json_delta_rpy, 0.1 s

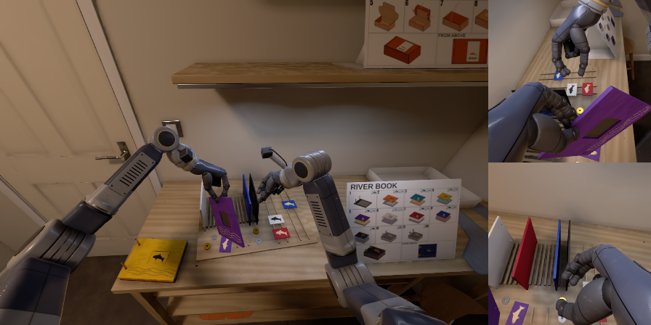R 534 -115 233, -5 50 -86, 95 -25 -20, 28, tips 15 26 124, 24 69 125, 6 68 125, -10 40 66, -21 39 59. L 513 28 259, -37 -12 -92, -45 89 7, 1, tips 15 -40 124, 23 -56 125, 7 -55 125, -10 -43 56, -22 -42 51. Base. Camera 123 -10 665, 82 -9 -57, -11 -99 0

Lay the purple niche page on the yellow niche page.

{"left": {"position": {"x": 3.4, "y": 7.7, "z": -2.4}, "rotation": {"roll": 0.2, "pitch": 1.5, "yaw": 3.8}}}
